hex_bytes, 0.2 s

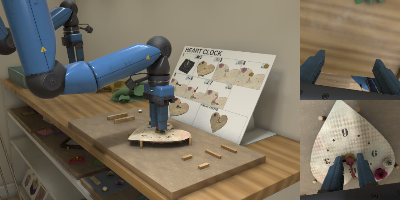R 23 315 923, 0 100 0, -54 0 84, 28. L -321 192 1403, 8 100 2, 54 -3 -84, 94. Base. Camera 384, 0 25 97, 100 1 0

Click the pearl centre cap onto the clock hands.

8087FB7C3800800800B3E800800800800800800000800800800
